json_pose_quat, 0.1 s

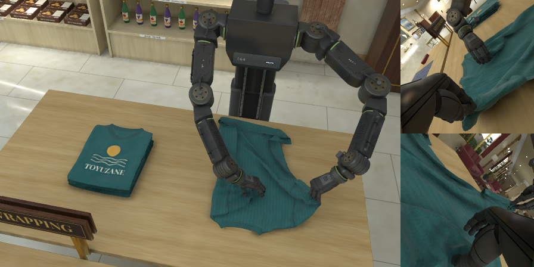R 532 65 834, 9 17 -98, -31 94 14, 44, tips 13 11 105, 17 68 105, 3 67 105, -11 67 102, -23 69 92. L 559 288 931, 0 0 -100, -36 93 0, 0, tips 11 -38 104, 18 -40 105, 3 -41 107, -11 -38 102, -24 -40 92. Base. Camera 1432 15 2055, -69 -13 -71, -20 98 1
{"right": {"position": [0.532, 0.065, 0.834], "rotation": [0.059, -0.154, 0.983, 0.080], "gripper": 0.044, "thumb": [0.013, 0.011, 0.105], "index": [0.017, 0.068, 0.105], "middle": [0.003, 0.067, 0.105], "ring": [-0.011, 0.067, 0.102], "little": [-0.023, 0.069, 0.092]}, "left": {"position": [0.559, 0.288, 0.931], "rotation": [0.001, 0.185, -0.983, 0.001], "gripper": 0.000, "thumb": [0.011, -0.038, 0.104], "index": [0.018, -0.040, 0.105], "middle": [0.003, -0.041, 0.107], "ring": [-0.011, -0.038, 0.102], "little": [-0.024, -0.040, 0.092]}, "base": [0.000, 0.000, 0.000]}

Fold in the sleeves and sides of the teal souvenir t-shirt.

{"right": {"position": [0.532, 0.065, 0.836], "index": [0.018, 0.068, 0.106], "middle": [0.003, 0.068, 0.105], "little": [-0.023, 0.070, 0.092]}, "left": {"thumb": [0.017, -0.070, 0.084], "index": [0.015, -0.020, 0.094], "middle": [0.005, -0.029, 0.099], "little": [-0.023, -0.040, 0.092]}}
